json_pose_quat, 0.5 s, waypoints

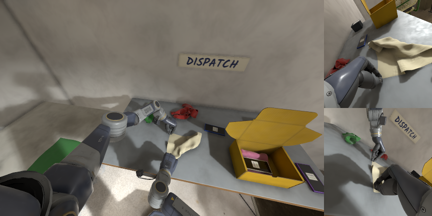R 407 38 17, 41 0 -91, 89 -22 40, 0, tips 12 44 124, 18 52 126, 6 45 62, -10 43 56, -22 42 51. L 601 40 14, -14 -3 -99, -16 99 0, 0, tips 15 -41 124, 17 -50 125, 7 -45 63, -10 -43 56, -22 -42 51. Base. Head 10 42. Camera 114 15 685, 73 13 -67, 17 -98 0
{"right": {"position": [0.407, 0.038, 0.017], "rotation": [0.132, 0.762, 0.612, 0.164], "gripper": 0.000, "thumb": [0.012, 0.044, 0.124], "index": [0.018, 0.052, 0.126], "middle": [0.006, 0.045, 0.062], "ring": [-0.010, 0.043, 0.056], "little": [-0.022, 0.042, 0.051]}, "left": {"position": [0.601, 0.040, 0.014], "rotation": [0.072, 0.082, -0.994, 0.008], "gripper": 0.000, "thumb": [0.015, -0.041, 0.124], "index": [0.017, -0.050, 0.125], "middle": [0.007, -0.045, 0.063], "ring": [-0.010, -0.043, 0.056], "little": [-0.022, -0.042, 0.051]}, "base": [0.000, 0.000, 0.000], "head": [0.175, 0.735]}

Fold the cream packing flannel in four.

{"right": {"position": [0.400, 0.039, 0.015], "rotation": [0.132, 0.762, 0.612, 0.162], "thumb": [0.017, 0.054, 0.120], "index": [0.019, 0.039, 0.122], "middle": [0.006, 0.045, 0.063], "ring": [-0.010, 0.043, 0.055]}, "left": {"position": [0.609, 0.041, 0.011], "rotation": [0.071, 0.083, -0.994, 0.007], "thumb": [0.016, -0.050, 0.120], "index": [0.018, -0.040, 0.121], "ring": [-0.010, -0.042, 0.057]}}
